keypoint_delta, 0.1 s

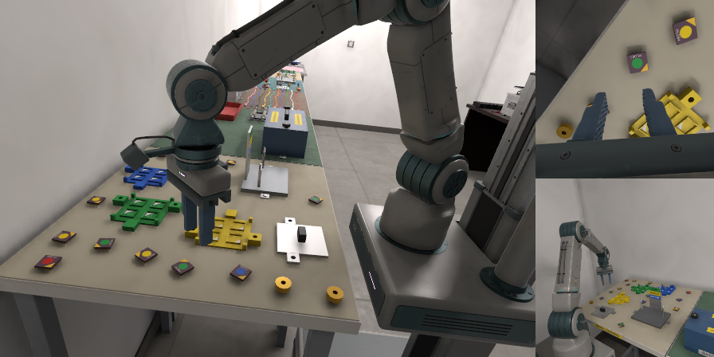R -85 303 420, 1 100 0, -66 0 75, 38. Camera 393, 4 43 90, 100 -10 0

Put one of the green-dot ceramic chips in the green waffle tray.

R479545505501500503493500495
